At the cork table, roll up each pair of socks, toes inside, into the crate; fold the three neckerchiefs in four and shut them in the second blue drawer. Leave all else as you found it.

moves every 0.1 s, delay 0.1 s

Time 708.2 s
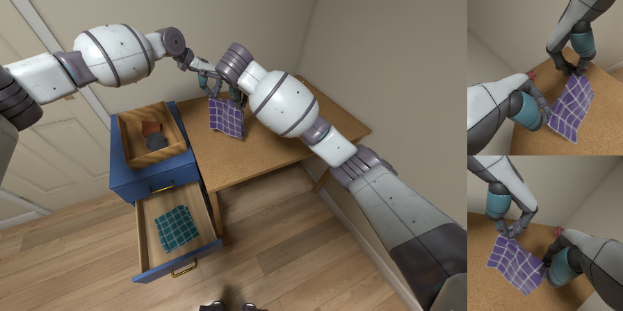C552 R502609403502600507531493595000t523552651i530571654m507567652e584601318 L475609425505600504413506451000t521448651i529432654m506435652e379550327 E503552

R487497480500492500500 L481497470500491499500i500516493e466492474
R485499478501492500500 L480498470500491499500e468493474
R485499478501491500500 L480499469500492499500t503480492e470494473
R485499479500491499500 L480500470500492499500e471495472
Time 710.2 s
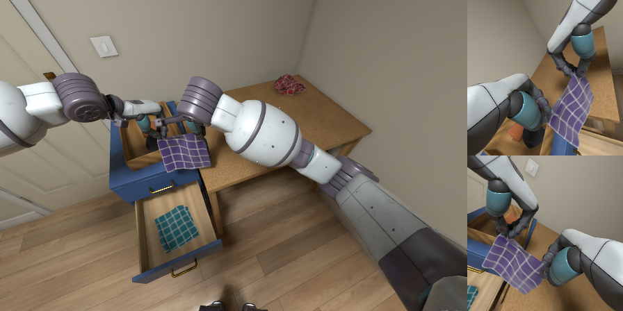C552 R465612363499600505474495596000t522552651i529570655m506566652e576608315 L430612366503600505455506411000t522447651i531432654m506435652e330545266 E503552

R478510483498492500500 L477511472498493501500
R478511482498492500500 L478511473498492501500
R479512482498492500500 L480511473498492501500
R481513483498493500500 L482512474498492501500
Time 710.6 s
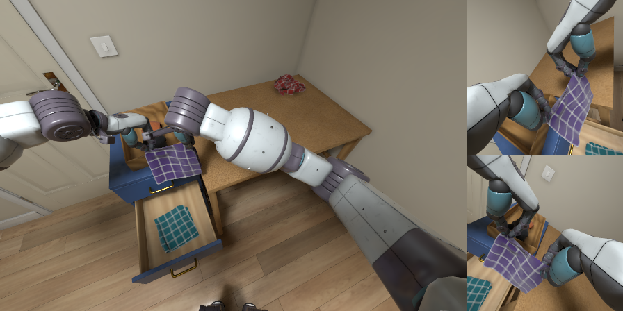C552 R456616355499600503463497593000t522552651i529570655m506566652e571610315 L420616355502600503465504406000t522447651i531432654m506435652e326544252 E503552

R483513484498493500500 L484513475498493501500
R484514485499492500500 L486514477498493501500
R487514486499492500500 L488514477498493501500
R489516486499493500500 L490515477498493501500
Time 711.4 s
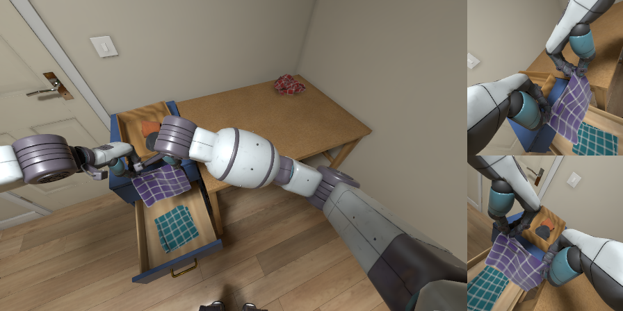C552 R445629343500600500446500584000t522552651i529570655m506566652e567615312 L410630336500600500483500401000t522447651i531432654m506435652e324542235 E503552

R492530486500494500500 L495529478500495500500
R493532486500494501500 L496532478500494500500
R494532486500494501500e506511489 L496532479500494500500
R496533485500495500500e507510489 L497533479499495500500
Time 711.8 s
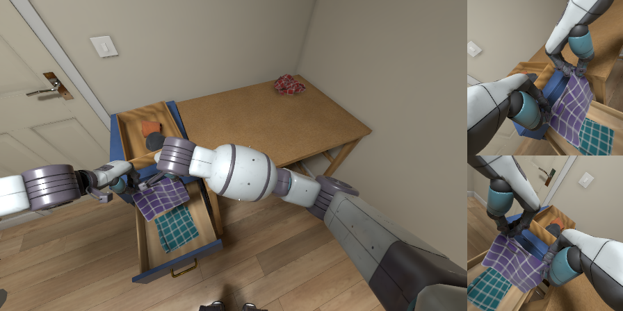C552 R441642337500600500440500580000t522552651i529570654m506566652e568621307 L408642327500600500491500400000t522447651i531432654m506435652e323541232 E503552

R497533485500495500500e507510488 L498533480499495501500
R498533485500495500500e507511487 L499533480500494501500
R499533485500495501500e508511487 L501532480500494500500
R500531485500496501500 L502530480
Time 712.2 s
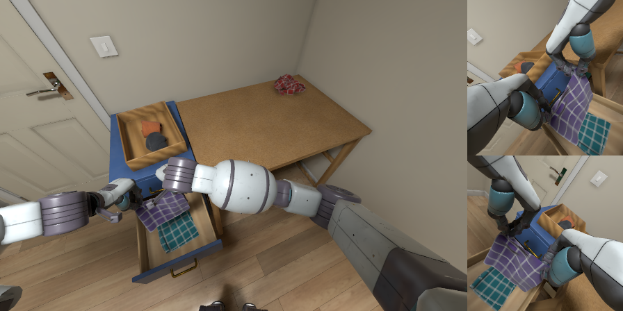C552 R440655331500600500434500575000t522552651i529570654m506566652e570625302 L407655318500600500499500400000t522447651i531432654m506435652e324543234 E503552

R502529484500497501500 L503529480501498500500
R503528483501499501500 L504529479
R504529481501500501500 L504529479502500500500
R504529480501500502500 L504529479
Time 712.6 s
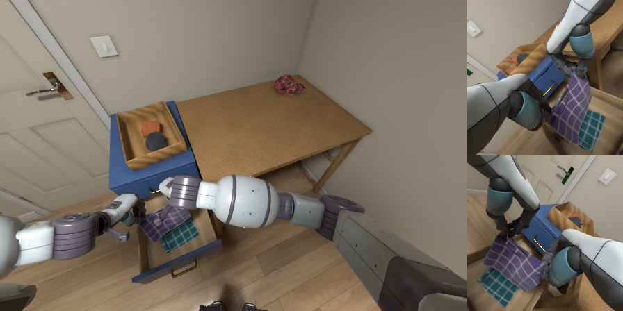C552 R441667325499600501432499573000t522552651i529570654m506566652e573630296 L409667310500600501502501400000t522447651i531432654m506435652e324547237 E503552

R505530479e511511480 L505529479502500500500
R507530478501500501500e512510480 L506529479e504515519
R508528479502500501500e512510480 L506528480501500500500
R506523482 L505523485501500501500
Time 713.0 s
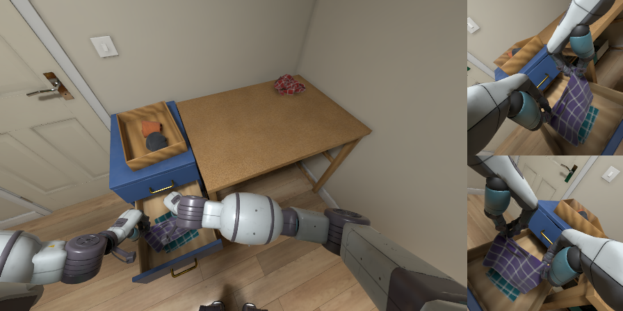C552 R443679316498600502432497573000t522552651i529570654m506566652e577635288 L411679302500600504502504400000t522447651i531432654m506435652e325552243 E503552

R505516488501500501500 L504517488
R503508494 L502508494
hold
hold
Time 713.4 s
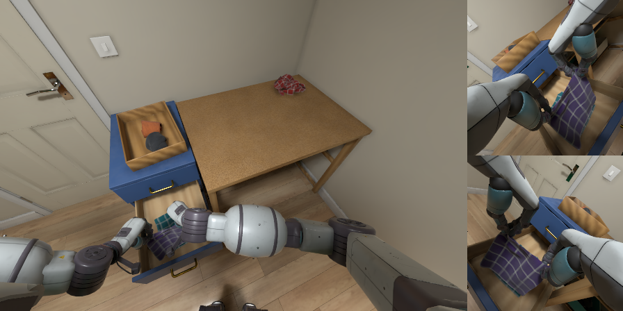C552 R444685312496600504432495573000t522552651i529570654m506566652e580638282 L412685298499600505502505400000t522447651i531432654m506435652e326557248 E503552

hold
hold
hold
hold
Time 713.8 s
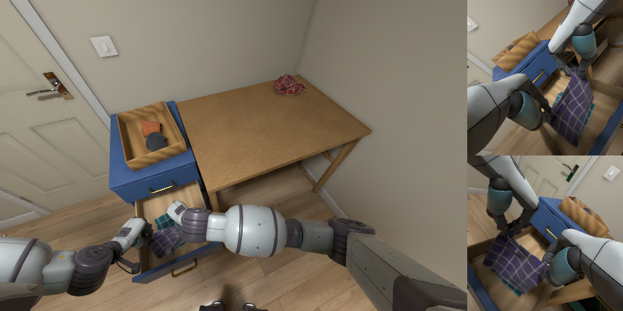C552 R444685312496600504432495573000t522552651i529570654m506566652e580638282 L412685298499600505502505400000t522447651i531432654m506435652e326557248 E503552

hold
hold
hold
hold
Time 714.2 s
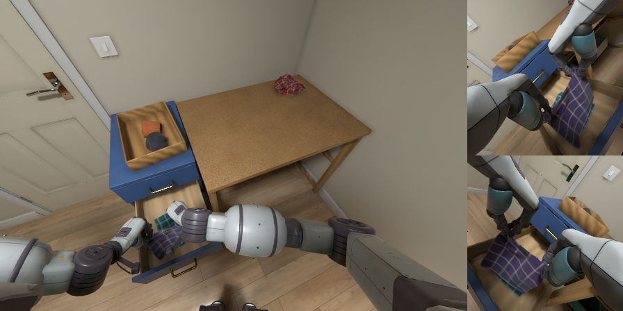C552 R444685312496600504432495573000t522552651i529570654m506566652e580638282 L412685298499600505502505400000t522447651i531432654m506435652e326557248 E503552

hold
hold
hold
hold
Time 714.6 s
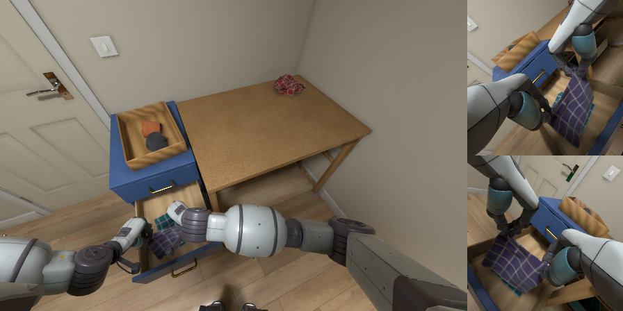C552 R444685312496600504432495573000t522552651i529570654m506566652e580638282 L412685298499600504502505400000t522447651i531432654m506435652e326557248 E503552

hold
hold
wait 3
R498505498 L499505499501500500500e500504498
R497510496501500501500 L497510497502500500500
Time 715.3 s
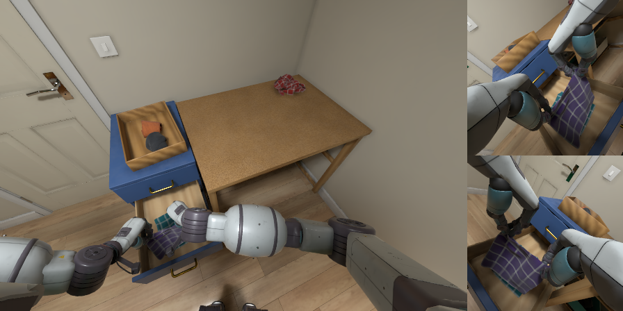C552 R444685312496600504432495573000t522552651i529570654m506566652e580638282 L412685298499600505502505400000t522447651i531432654m506435652e326557248 E503552

R496516495502499502500 L495516495503500500500
R496519496503500502500 L495518496504500499500
R496521497503500503500 L495520496504500499500
R497521497503500503500e501506490 L497520497504500500500
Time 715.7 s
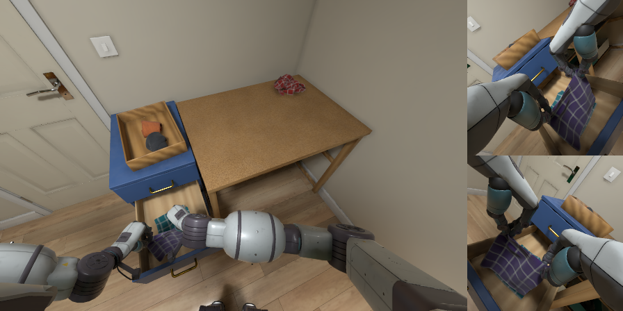C552 R442692310494600506432491573000t522552651i529570654m506566652e580640278 L410692297500600509502509400000t522447651i531432654m506435652e327560249 E503552

R499521499 L498521500
R499520501 L498521502
R498519504 L498519505501500500500
R497517507 L497517506
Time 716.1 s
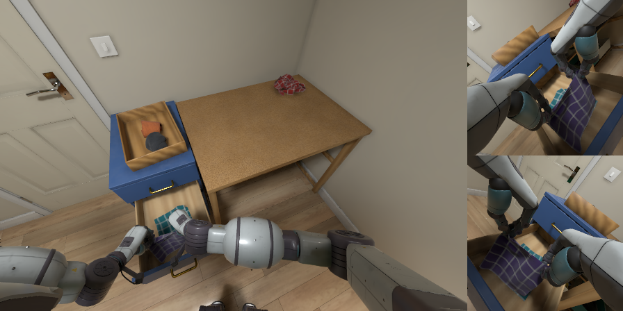C552 R442700310492599509432488572000t522552651i529570654m506566652e580642275 L409700297500599512502512401000t522447651i531432654m506435652e329566252 E503552

R496514511501500501500 L496514510
R495511515 L494511514e503503509
R493509518 L492509518501500500500e503502509
R492509520501500501500 L492509519e503502508
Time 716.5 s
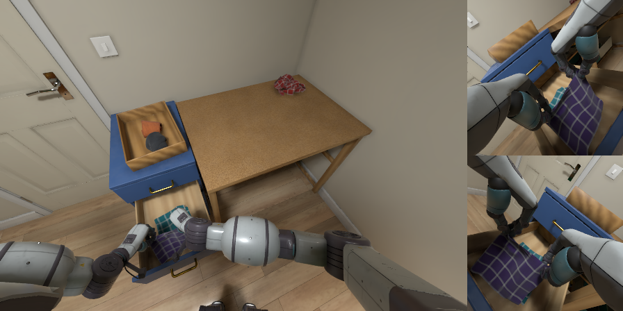C552 R440706315492599509432487572000t522552651i529570654m506566652e577643275 L407706302500599513502513401000t522447651i531432654m506435652e331570256 E503552

R492510519 L491510518501500500500
R493511517501500501500 L492511518
R494512515501500501500 L493512515502500500500
R494513514e492500505 L494513514
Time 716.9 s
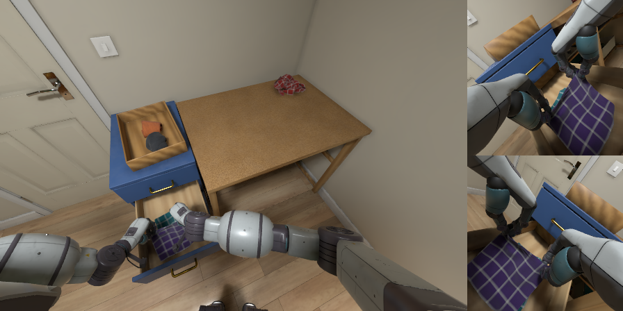C552 R437710323491599510432486572000t522552651i529570654m506566652e573643277 L404710310500599514501514401000t522447651i531432654m506435652e332571259 E503552

R495514514501500502500e492500505 L494514513502500500500
R495514514502500502500 L494515514502500501500
R495515513 L494515513
R494515513502500501500 L494515513502500500500
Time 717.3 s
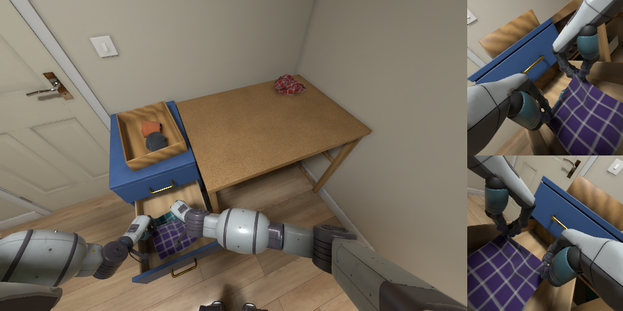C552 R434716328489599512432484572000t522552651i529570654m506566652e570643279 L402716315500599517501517401000t522447651i531432654m506435652e334575261 E503552

R495515513 L494515512502500500500
R495516513501500502500 L494516512502500500500e507510511
R495515513501500502500 L494515513
R495516513 L494516514502500500500
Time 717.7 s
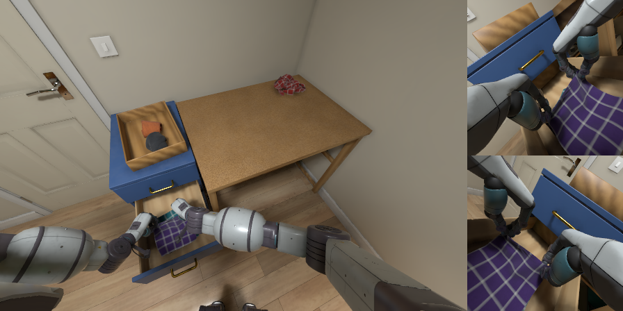C552 R432722334487598513432481571000t522552651i529570654m506566652e565643279 L399722320500598519501519402000t522447651i531432654m506435652e336579265 E503552

R495515513502500501500 L495516513
R495516512 L494516512
R495515512501500501500e487500502 L495515512501500500500
R495515513e486498503 L494515512
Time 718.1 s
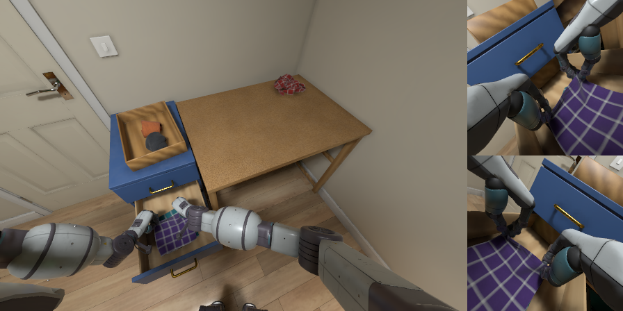C552 R430728339486598515433480571000t522552651i529570654m506566652e560644278 L397728326500598521501521402000t522447651i531432654m506435652e339583268 E503552

R495515513501500501500e485499502 L494515513501499501500
R494515512 L494515513
R495515513 L494515512
R494514513 L494514513
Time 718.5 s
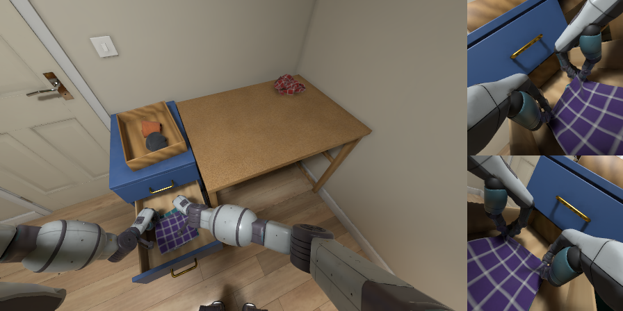C552 R427735345485598516433478571000t522552651i529570654m506566652e554644279 L395735331500598522502522402000t522447651i531432654m506435652e343588271 E503552

R496511511 L495511511
R497508508 L497508508
L499504504
hold
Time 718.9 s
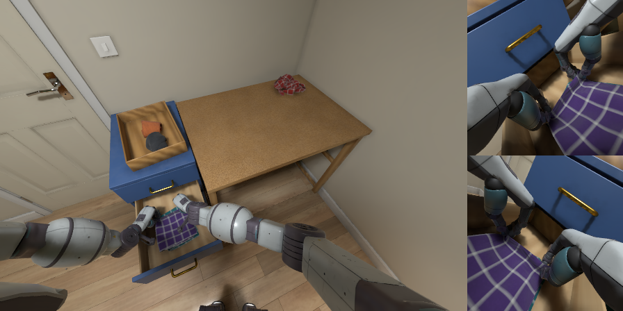C552 R426739349485598516433478571000t522552651i529570654m506566652e548644280 L393739335500598522502522402000t522447651i531432654m506435652e345591272 E503552

hold
R500500500
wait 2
R500500501
hold
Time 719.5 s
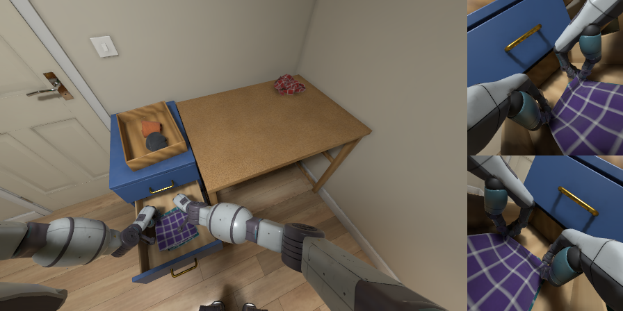C552 R426739349485598516433478571000t522552651i529570654m506566652e548644280 L393739335500598522502522402000t522447651i531432654m506435652e345591273 E503552

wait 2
Rt502517493i500485494m500497499 Lt502482493i498515494m500502499
Rt501507498i500492497m500500501 L499500500500501500500t501492497i498508497m500499500
Rt500494501i500501499m500506501 L499499499t500506501i499498500m500492502e500498502
R501499500t500492502i500502500m500505502 Lt500507502m500494502e500498503
Rt500487502i500505500m500509501 L500499500t501512502i500494500m500492502
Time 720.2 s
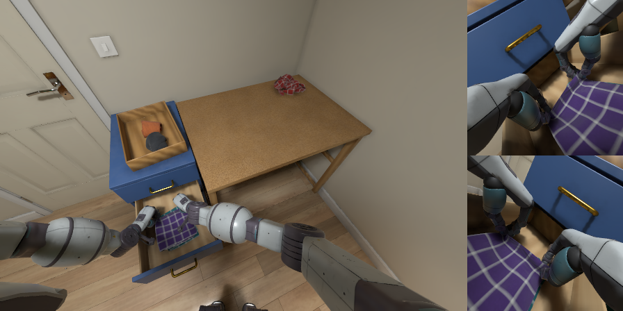C552 R426739349485598516433478571000t521550652i529570654m506569653e548644280 L393739335500598522501522402000t521449652i530431654m506431653e345591273 E503552

Rt500492502i500503501m500503501 Lt500507502i500496501m500498501
Rt500494500i500505500m500505500 L500499500t500506500i500495500m500496500
R500499500t500494500i500506500m500506500 Lt500506500i500494500m500494500
Ri500506500 Lt500506500i500493500m500493500
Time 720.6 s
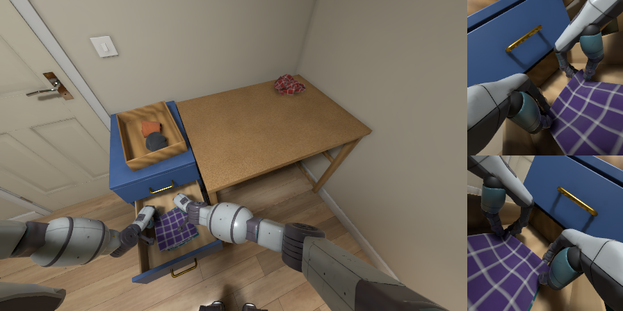C552 R426739349485598516433478571015t521540653i529575654m506575654e548644280 L393739335500598522501522402013t521459653i530426655m506426654e345591273 E503552

Lt500505500
hold
hold
R501495498501500501500t500499500i500501500m500501500 L501494498501500500500
R502489496 L502489496502500500500t500501500m500499500
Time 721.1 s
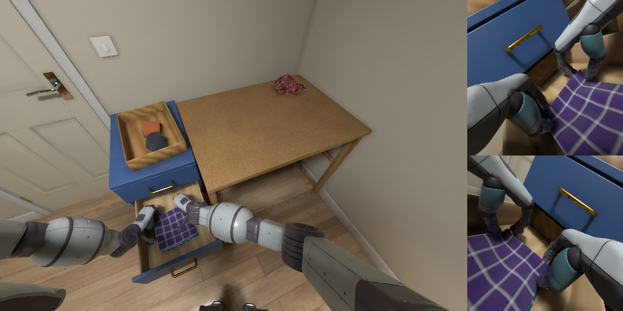C552 R426738349485598516433478571024t521536653i530580655m506580654e548644280 L393739335500598522501522402024t521464653i530419655m506420655e345591273 E503552

R503484494502500502500t500499500i500501500m500501500 L503483493503500500500t500502500i500499500
R503480492502500502500t500499500m500501500 L504480492503500500500
R504480489e517500498 L504479490t500501500
R505480489500500499500e517497503 L505480490499500499500
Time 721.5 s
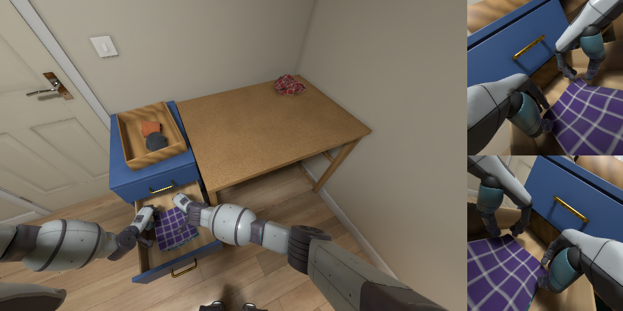C552 R427733347483597518433475570026t521535653i530581655m506581654e554645278 L394732333499597525501525403027t521466653i530419655m506419655e342587270 E503552

R504481488499500499500e515496505 L505481489
R505483487498500498500e514497504 L506482487497500500500
R505481487498500498500e513497504 L506482487497500500500
R505481488497500498500e513496505 L506481488
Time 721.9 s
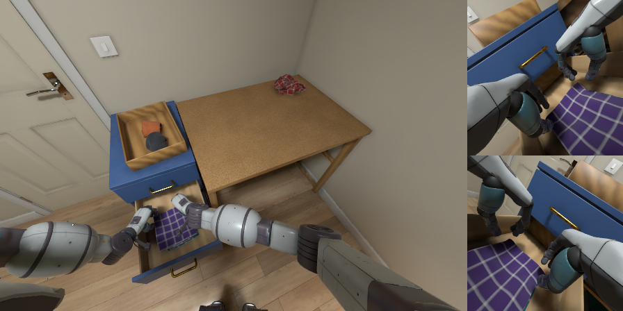C552 R429725342484597517433476571027t521534653i530581655m506582654e560644279 L396724328500597523501523403027t521466653i530418655m506419655e338582267 E503552

R504480489e511495506 L505481489498500500500
R503480491498500498500 L505480490497500500500
R504480491498500498500 L504479492497500500500
R504480492498500498500 L504479492
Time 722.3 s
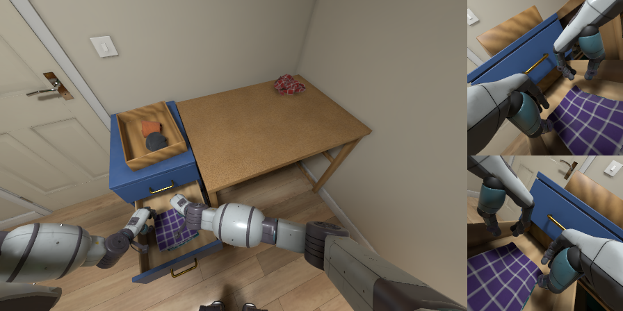C552 R431717337486598515433480571027t521534653i530581655m506582654e565642281 L398717323499598520501520402027t521466653i530418655m506419655e335576263 E503552

R504478492498500498500 L504479493498500499500e493484493
R503477494498500498500 L505478493497500499500
R504478494 L505478495
R504478495498500499500e507493509 L505478495498500500500
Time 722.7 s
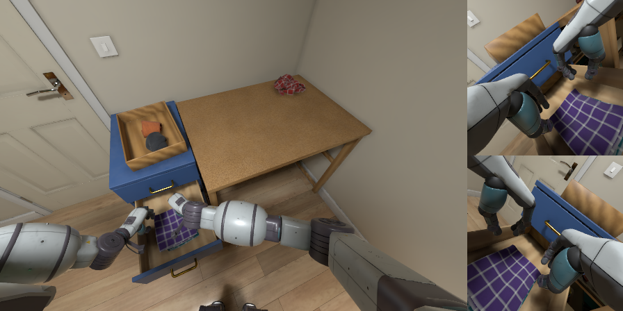C552 R433708334489599512432483572027t521534653i530581655m506582654e568640283 L400708320500599517502517401027t521466653i530418655m506419655e332569260 E503552

R503477495498500498500e506492510 L504477495498500500500
R503477497498500498500e504492511 L504477496497500500500
R502482497 L503482498
R502488498499500499500 L502488499
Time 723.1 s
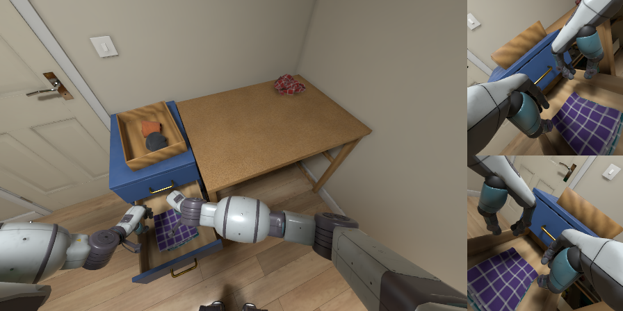C552 R434699332491599510432486572027t521534653i530581655m506582654e571637286 L402698318500599514502514401027t521466653i530418655m506419655e329563255 E503552

R501493499 L501494499
L500497500
hold
hold
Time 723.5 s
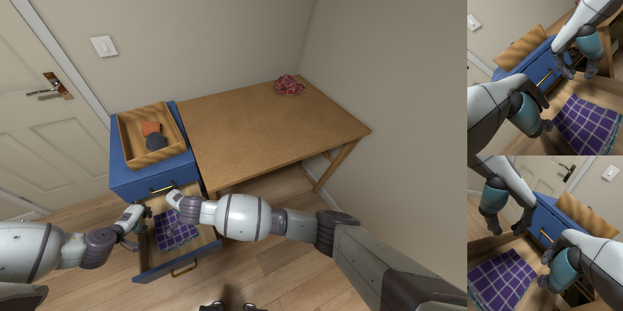C552 R435695331492599509432488572027t521534653i530581655m506582654e572637287 L402695317500599513502513401027t521466653i530418655m506419655e328561253 E503552

R500487500499501500500i500501500 L498489500499501500500m500499500
R500472499499502500500t500499500m500501500 L495477501498501500500t500501500i500499500
R500456499500503500500e501490511 L493465502498502500500
R501452497499503499500i500501500e499489514 L493460502497502499500m500499500
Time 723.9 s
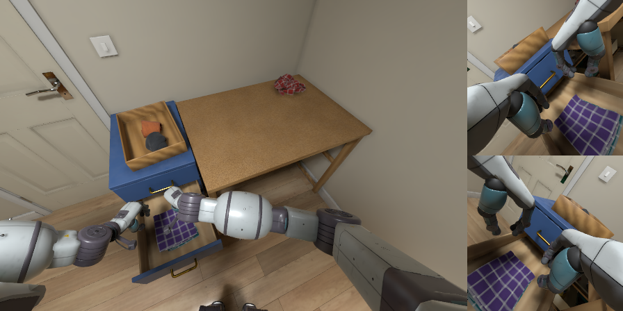C552 R435688331492599509433488574028t521534653i530582655m506582654e572636288 L401689317500599511501511401028t521466653i530418655m506418655e327558250 E503552

R502448499499503499500t500499500e497489515 L493457505498502499500
R502451499499503499500t500499500i500501500m500501500e495491514 L494458506497502500500t500501500i500499500m500499500
R502454501499504499500e494491514 L495460508497503500500
R502458501499504499500t500499500i500501500e492491513 L496462509m500499500
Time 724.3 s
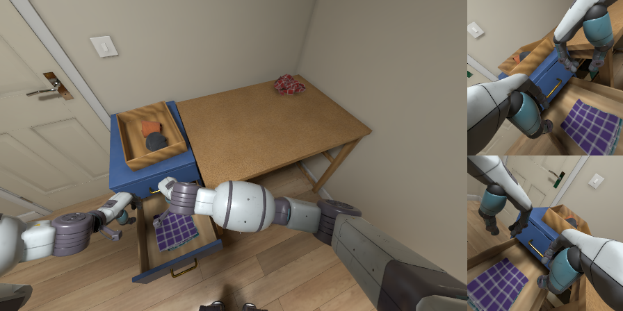C552 R436668330493599508437489577029t521533653i530583655m506583654e572632294 L398672319500600507497507400029t521467653i530417655m506417655e324547238 E503552

R502462502500504499500e493492511 L496466510498502500500
R504467502500504499500t500499500m500501500e494492510 L497468511499502500500t501501500i500499500m500499500
R508469506500504500500e499492510 L500469515500502500500
R514470509500504500500t500499500i500501500e505491509 L504470518501502500500
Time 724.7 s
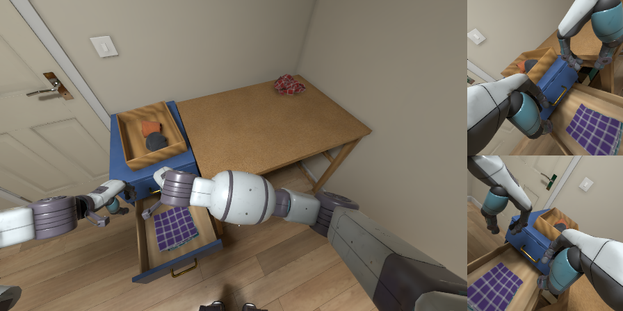C552 R437653331494599508441490580031t521532653i530584655m506584654e569629298 L397658323500600505494505400031t521468653i530416655m506416655e323542229 E503552

R521471514501505500500e511490508 L508471523502502500500t500501500m500499500
R527470518501505500500t501499500m500501500 L512471526502502499500i500499500
R532472522501505500500 L516473529502502499500
R536474524500504500500t500499500i500501500 L519473532502502500500t500501500m500499500
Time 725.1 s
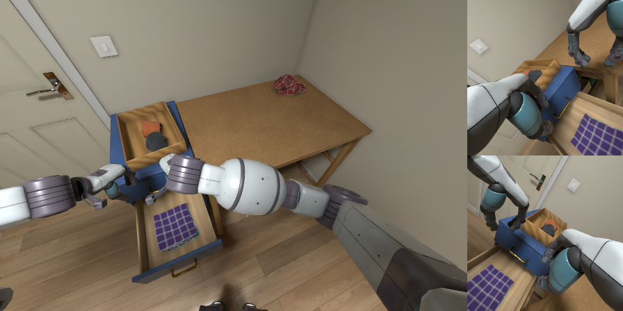C552 R446641337494599510447488584033t521532653i530585655m506585654e574625301 L400646332501600507491507401033t521469653i530415655m506415655e323541229 E503552

R538475527500504500500t500499500 L522475534502502500500
R541477530501505500500t500499500m500501500e533482504 L523476536502502500500t500501500i500499500
R543479531501505500500e535481502 L524477536502501500500t500501500
R545481531501505500500t500499500i500501500e536481500 L525478535502501500500t500501500m500499500
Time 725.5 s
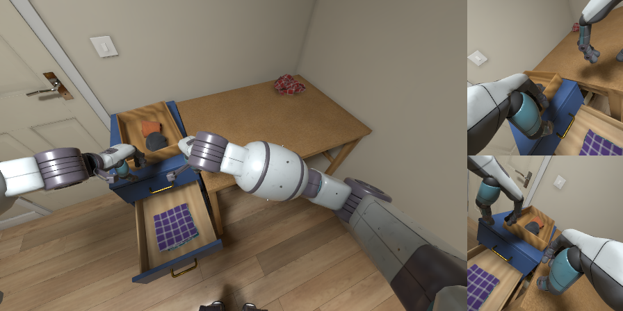C552 R462631348494599511452487587034t521531653i530586655m506586654e585619303 L409635346502599510488510401034t521469653i530414655m506414655e324544239 E503552

R545483532501504500500 L526479534502502500500
R544486532501504500500t500499500m500501500 L526480533502502500500t500501500
R541489532501505501500 L525482531502502500500e509503536
R539493532501505501500t500499500i500501500 L524485527502502500500
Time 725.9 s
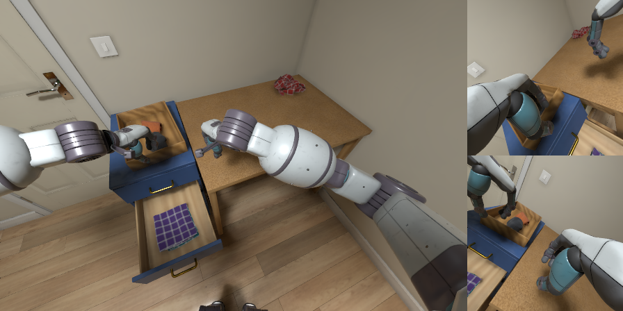C552 R480624361494599513458486590036t521530653i530586655m506587655e599612302 L420627360502599512486512402036t521470653i530414655m506414655e327547254 E503552

R536496530501506500500t500499500 L523486524503502500500
R534499529501506500500m500501500 L521488520504502499500
R532499530501507500500t500499500 L520487519504502499500
R532499531501508500500t500498500i500501500e514492497 L520487519504502499500
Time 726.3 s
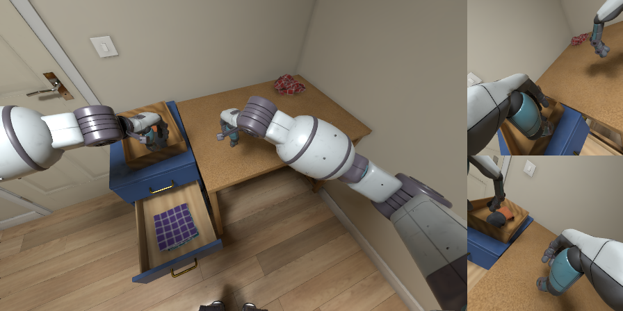C552 R495623374495599514465485593038t521529653i530587655m506587655e609608299 L429621370503599516483516403036t521470653i530414655m506414655e330549266 E503552

R531500532501508500500e512492499 L521489519504502499500
R530501533501508500500i500501500m500501500e509493499 L521490518504502499500
R530501535501508500500e506495499 L520489518504502499500
R529499536502508500500t500499500i500501500m500501500e505494501 L520489517505502499500
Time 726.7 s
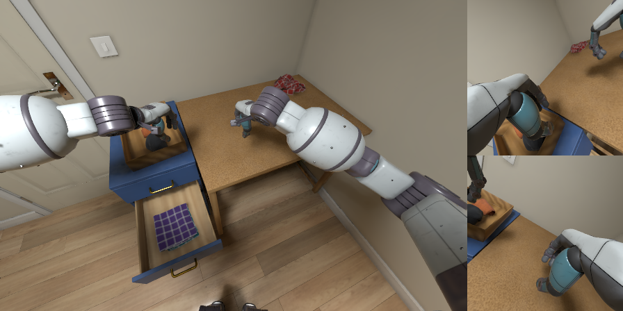C552 R508623387496599515476484596040t521528653i530588655m506588655e613605298 L438616377505598521481521404036t521470653i530414655m506414655e334550275 E503552

R529500536502508500500 L520492516505502499500
R528500537502508500500t500499500i500501500m500501500 L520493515504501499500e510501520
R528499539502508500500 L521492515504502500500
R528500540501508500500t500499500i500501500m500501500 L521493514504502500500
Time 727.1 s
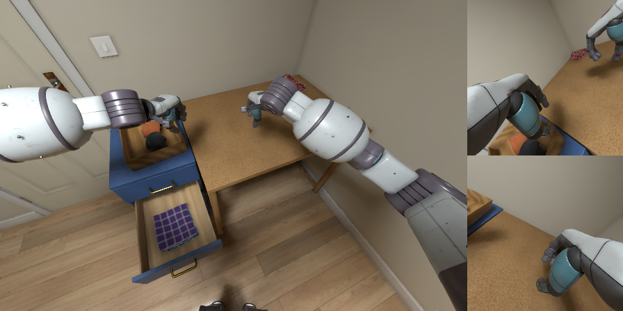C552 R520622402498598517487483598042t521527653i530589655m506589655e615602299 L446612384507596526479527406036t521470653i530414655m506414655e338551283 E503552

R528501540501508500500 L521495513504502499500
R526500539502508500500e495493508 L520497512504502499500
R521500532502506500500 L517498509504502499500
R515499523502505500500 L512498506
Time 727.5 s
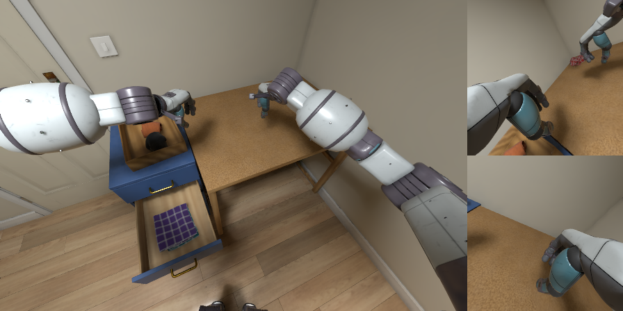C552 R531623418499598518498482598043t521526653i530590655m505590655e613600302 L455611389508595531476532408036t521470653i530414655m506414655e343552290 E503552

R507501511 L506500503
hold
hold
hold
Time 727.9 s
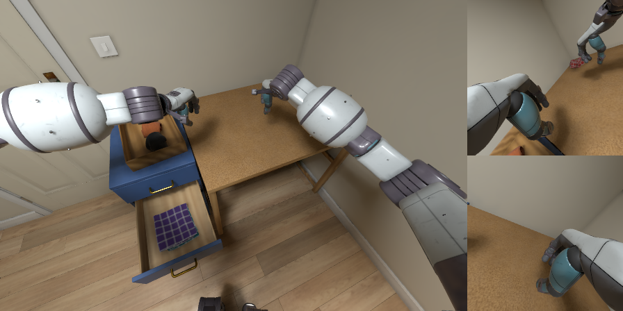C552 R534623423500598519501481598043t521526653i530590655m505590655e612599303 L457610391509594532476534409036t521470653i530414655m506414655e345553293 E503552

hold
hold
B500499500
B501497502
B503493504
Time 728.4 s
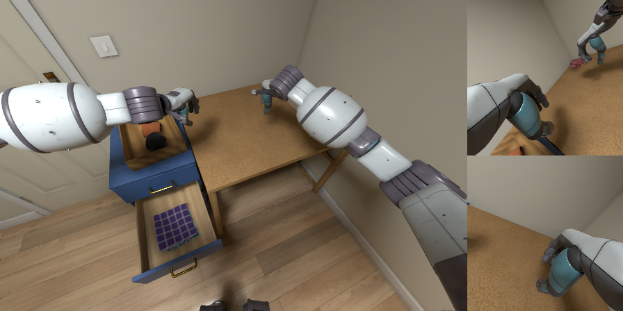C552 R534623422500598520501480598043t521526653i530590655m505590655e612599303 L457610390509594532476534409036t521470653i530414655m506414655e345553293 E503552

B505489507
B506486509
B508483512
B509480514
